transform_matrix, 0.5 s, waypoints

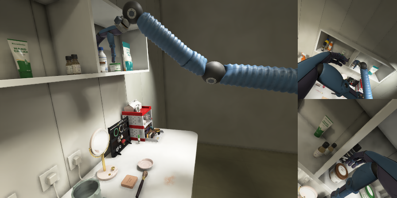R 1023 -60 678, 34 1 -94, 94 3 34, 93, tips 14 -13 143, 22 95 143, 6 96 143, -11 97 138. L 486 159 1011, 41 -85 -34, -89 -46 7, 116, tips 15 27 139, 23 -111 142, 6 -111 142, -11 -111 137. Camera 569 528 601, 37 -91 -20, -93 -36 -7
right matrix: -0.033 0.941 0.336 1.023 0.999 0.032 0.009 -0.060 -0.002 0.336 -0.942 0.678; gripper: 0.093; thumb: 0.014 -0.013 0.143; index: 0.022 0.095 0.143; middle: 0.006 0.096 0.143; ring: -0.011 0.097 0.138
left matrix: 0.215 -0.885 0.413 0.486 -0.270 -0.460 -0.846 0.159 0.939 0.070 -0.338 1.011; gripper: 0.116; thumb: 0.015 0.027 0.139; index: 0.023 -0.111 0.142; middle: 0.006 -0.111 0.142; ring: -0.011 -0.111 0.137

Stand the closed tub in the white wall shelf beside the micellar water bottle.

right matrix: -0.034 0.943 0.331 0.908 0.999 0.033 0.010 -0.060 -0.002 0.331 -0.944 0.680; gripper: 0.094; thumb: 0.015 -0.013 0.141; index: 0.023 0.096 0.143; middle: 0.006 0.095 0.143
left matrix: 0.215 -0.885 0.413 0.486 -0.272 -0.460 -0.845 0.158 0.938 0.070 -0.340 1.011
